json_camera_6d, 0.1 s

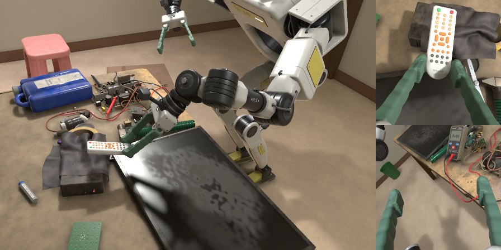R -47 -317 1354, 7 89 -46, -97 18 19, 124. L -166 58 947, -72 63 27, -22 -59 78, 40. Camera 1425, 7 -80 -60
{"right": {"position": [-0.047, -0.317, 1.354], "rotation": [-0.250, -0.429, -0.868, -0.965, 0.178, 0.190], "gripper": 0.124}, "left": {"position": [-0.166, 0.058, 0.947], "rotation": [-0.654, -0.504, -0.565, -0.222, -0.586, 0.779], "gripper": 0.040}}

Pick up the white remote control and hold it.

{"right": {"position": [-0.047, -0.317, 1.354], "rotation": [-0.250, -0.429, -0.868, -0.966, 0.177, 0.190], "gripper": 0.124}, "left": {"position": [-0.128, 0.064, 0.949], "rotation": [-0.709, -0.506, -0.492, -0.117, -0.603, 0.789], "gripper": 0.027}}
